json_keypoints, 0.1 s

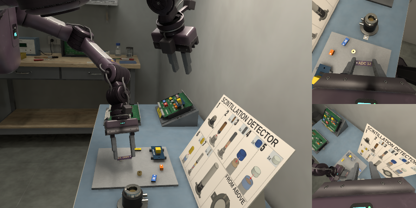R 567 -233 1191, 43 26 -87, 52 -85 0, 31. L 434 -115 873, -2 -48 -88, -100 4 0, 49. Base. Camera 226 -865 1321, 37 87 -32, 93 -38 4
{"right": {"points": [515.9, -263.9, 1295.1, 554.2, -211.4, 1191.1, 580.5, -254.8, 1191.3]}, "left": {"points": [436.4, -57.4, 978.1, 399.6, -113.9, 873.0, 469.0, -116.4, 873.0]}, "base": [0.0, 0.0, 0.000]}

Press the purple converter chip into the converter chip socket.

{"right": {"points": [516.0, -263.0, 1295.4, 554.3, -210.6, 1191.3, 580.6, -254.0, 1191.5]}, "left": {"points": [442.5, -15.7, 988.8, 419.6, -77.3, 884.1, 478.7, -70.6, 884.2]}}
